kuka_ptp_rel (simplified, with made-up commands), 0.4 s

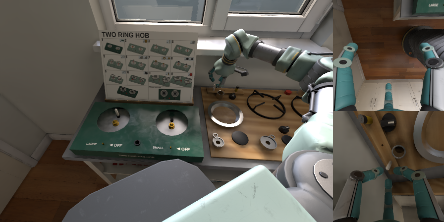R joints 82 70 -83 87 -132 90 76, 533 -535 98, 27 -14 -95, -7 98 -17, 27, tips 0 -21 146, 19 11 147, -19 10 147. L joints 125 64 -104 106 -117 129 -94, 419 369 286, 0 0 -100, 0 -100 0, 142, tips 0 82 147, 71 -41 147, -71 -41 147. Torso joints 306. Base. Head -25 49. Camera 96 -34 558, 59 -28 -75, -43 -90 0

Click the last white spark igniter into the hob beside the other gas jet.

R: PTP_REL {A1 -3.16, A2 -2.27, A3 0.08, A4 -4.03, A5 0.20, A6 -3.83, A7 0.94}
R: GRIP(26.6)
